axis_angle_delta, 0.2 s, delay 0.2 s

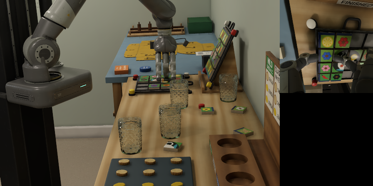R 272 509 27, 5 -7 -100, 54 -84 9, 43, tips 0 -35 158, 30 123 159, 0 31 161, -30 123 159. Base. Camera 1367 -1140 563, -58 76 -30, 81 59 -6

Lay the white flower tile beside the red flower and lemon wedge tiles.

position: 0.0 0.0 0.1; gripper: 4.9; thumb: 0.0 -0.2 0.1; index: 0.0 0.1 -0.1; middle: 0.0 0.4 0.0; ring: 0.0 0.2 -0.2
base: 0.0 0.0 0.0
